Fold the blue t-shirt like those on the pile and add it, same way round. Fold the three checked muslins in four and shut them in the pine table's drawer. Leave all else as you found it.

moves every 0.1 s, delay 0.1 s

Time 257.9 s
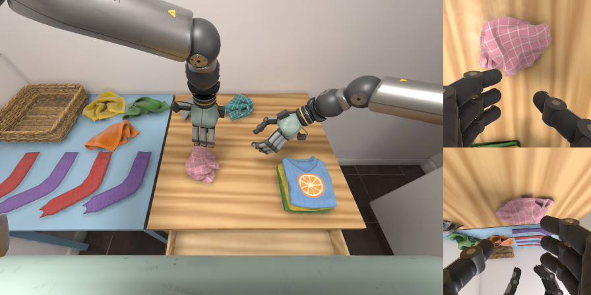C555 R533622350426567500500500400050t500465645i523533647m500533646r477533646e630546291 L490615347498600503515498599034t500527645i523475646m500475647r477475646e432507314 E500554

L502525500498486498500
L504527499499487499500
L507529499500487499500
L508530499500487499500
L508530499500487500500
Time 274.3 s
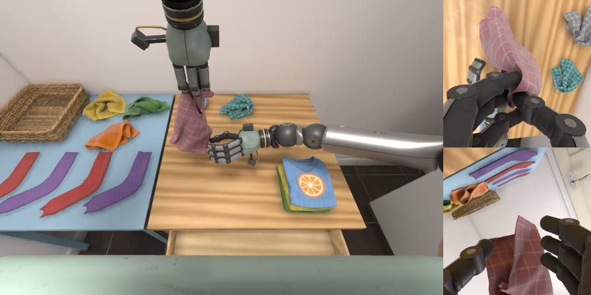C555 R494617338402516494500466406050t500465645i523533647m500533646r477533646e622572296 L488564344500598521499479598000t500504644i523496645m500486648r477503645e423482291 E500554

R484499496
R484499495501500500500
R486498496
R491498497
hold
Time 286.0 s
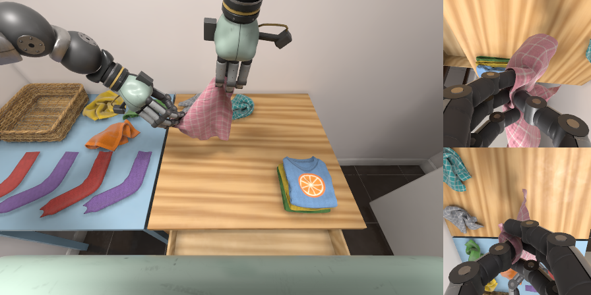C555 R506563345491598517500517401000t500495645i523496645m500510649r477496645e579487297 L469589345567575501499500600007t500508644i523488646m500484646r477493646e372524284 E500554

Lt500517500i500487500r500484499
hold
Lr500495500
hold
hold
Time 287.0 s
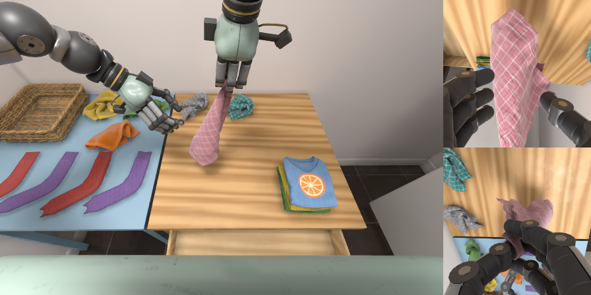C555 R506563345491598517500517401000t500495645i523496645m500511649r477495645e579487297 L469589345567575501499500600050t500534645i523467647m500467646r477467647e372524284 E500554

hold
hold
hold
hold
hold
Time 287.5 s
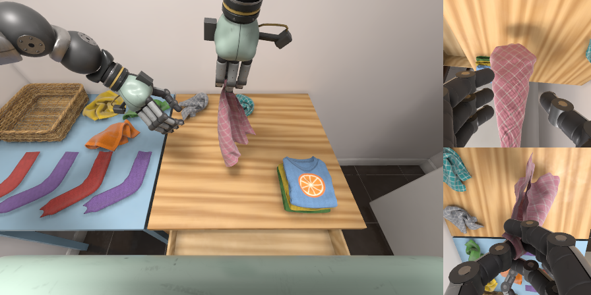C555 R506563345491598517500517401000t500495645i523496645m500511649r477495645e579487297 L469589345567575501499500600050t500534645i523467647m500467646r477467647e372524284 E500554

hold
hold
hold
hold
hold
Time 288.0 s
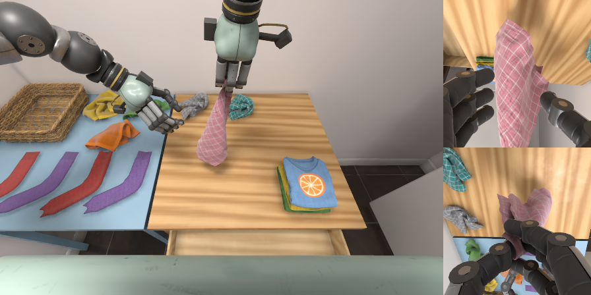C555 R506563345491598517500517401000t500495645i523496645m500511649r477496645e579487297 L469589345567575501499500600050t500534645i523467647m500467646r477467647e372524284 E500554

L502499499
hold
hold
hold
L492505499500500497500
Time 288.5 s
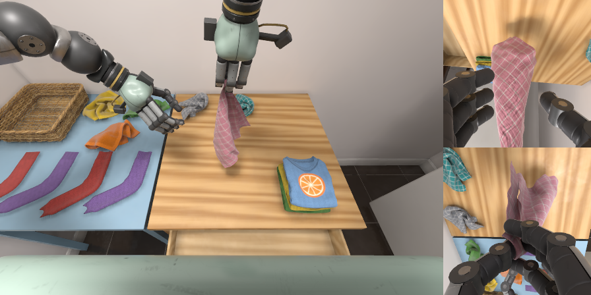C555 R506563345491598517500517401000t500495645i523496645m500511649r477495645e579487297 L469589345567575501499500600050t500534645i523467647m500467646r477467647e373524284 E500554

L482510499500500494500
L478512498500500494500
L478513498500500494500
L479513499500500494500
L481513499500500494500
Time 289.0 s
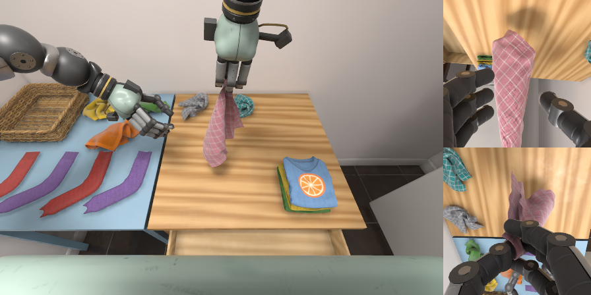C555 R506563345491598517500517401000t500495645i523496645m500511649r477495645e579487297 L461594345573568501499500600050t500534645i523467647m500467646r477467647e367531278 E500554

L487516499500500494500
L491521498500500494500
L495523499500500495500
L496524499500500495500
L497525498500500494500
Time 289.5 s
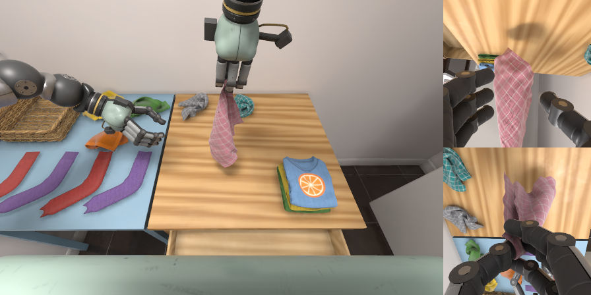C555 R506563345491598517500517401000t500495645i523496645m500511649r477495645e579487297 L453605345580560500500500600050t500534645i523467647m500467646r477467647e364539274 E500554

L496524499500500494500
L496524499500500494500
L497522499500500495500
L499513499501500497500
hold
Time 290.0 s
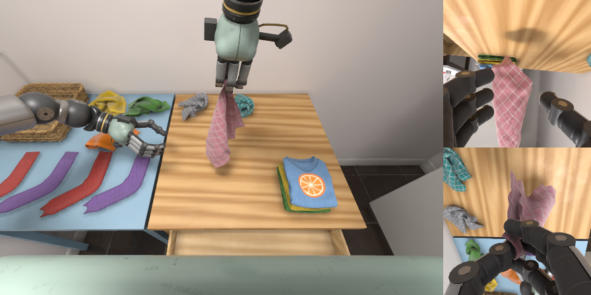C555 R506563345491598517500517401000t500495645i523496645m500511649r477495645e579487297 L451617345586551500500500600050t500534645i523467647m500467646r477467647e364546276 E500554

L501499499
hold
hold
L500499499
hold
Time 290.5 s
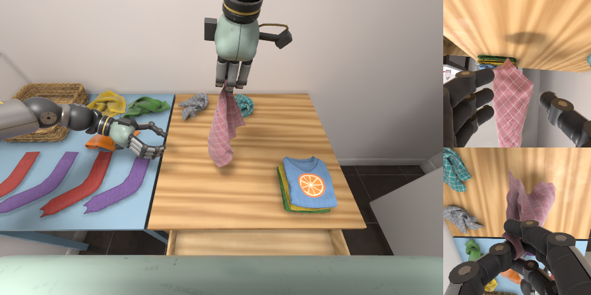C555 R506563345491598517500517401000t500495645i523496645m500511649r477495645e579487297 L451619345587550500500500600050t500534645i523467647m500467646r477467647e364547276 E500554

hold
hold
hold
hold
hold
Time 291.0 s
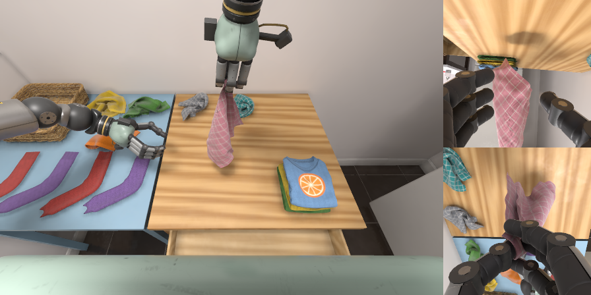C555 R506563345491598517500517401000t500495645i523496645m500511649r477495645e579487297 L451619345587550500500500600050t500534645i523467647m500467646r477467647e364547276 E500554

hold
hold
hold
hold
hold
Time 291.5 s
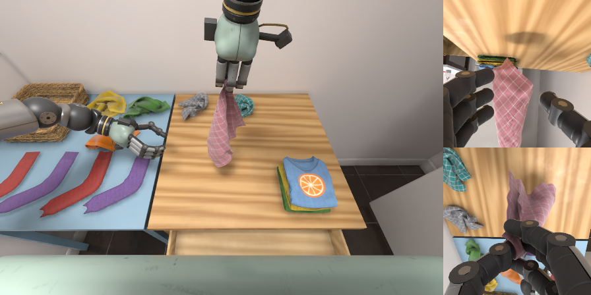C555 R506563345491598517500517401000t500495645i523496645m500511649r477495645e579487297 L451619345587550500500500600050t500534645i523467647m500467646r477467647e364547276 E500554

hold
hold
hold
hold
hold
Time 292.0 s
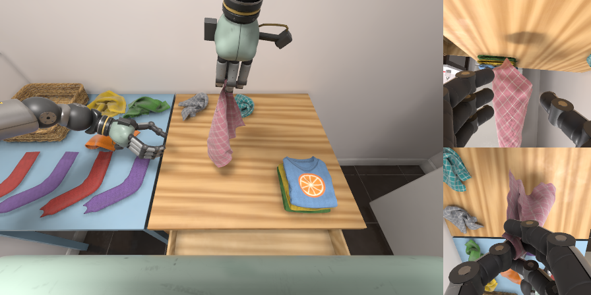C555 R506563345491598517500517401000t500495645i523496645m500511649r477495645e579487297 L451619345587550500500500600050t500534645i523467647m500467646r477467647e364547276 E500554

hold
hold
hold
hold
hold
